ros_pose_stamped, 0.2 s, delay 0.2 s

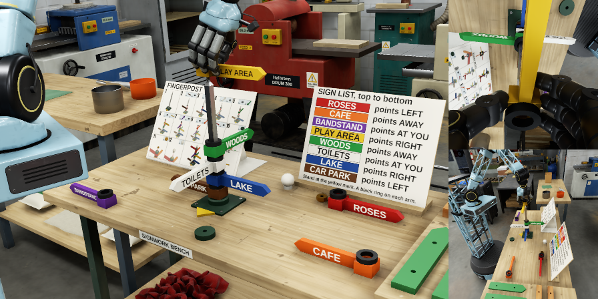R 618 120 429, -15 30 -94, -92 -39 3, 38, tips 0 -30 175, 30 19 176, 0 31 179, -30 30 178. Base. Camera -79 -1100 711, 47 81 -36, 85 -53 -7
pose: {position: {x: 0.6181, y: 0.1198, z: 0.4285}, orientation: {x: -0.819, y: 0.548, z: 0.149, w: 0.082}}
gripper: {position: 0.0375}
thumb: {thumb_x: 0.0000, thumb_y: -0.0298, thumb_z: 0.1755}
index: {index_x: 0.0303, index_y: 0.0187, index_z: 0.1761}
middle: {middle_x: 0.0000, middle_y: 0.0310, middle_z: 0.1787}
ring: {ring_x: -0.0303, ring_y: 0.0299, ring_z: 0.1783}
base: {forward: 0.0000, left: 0.0000, turn_left: 0.000}

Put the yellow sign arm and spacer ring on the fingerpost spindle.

pose: {position: {x: 0.6182, y: 0.1200, z: 0.3868}, orientation: {x: -0.819, y: 0.549, z: 0.147, w: 0.082}}
gripper: {position: 0.0226}
thumb: {thumb_x: 0.0000, thumb_y: -0.0018, thumb_z: 0.1645}
index: {index_x: 0.0303, index_y: 0.0104, index_z: 0.1728}
middle: {middle_x: 0.0000, middle_y: 0.0108, middle_z: 0.1725}
ring: {ring_x: -0.0303, ring_y: 0.0109, ring_z: 0.1723}
base: {forward: 0.0001, left: 0.0000, turn_left: 0.000}
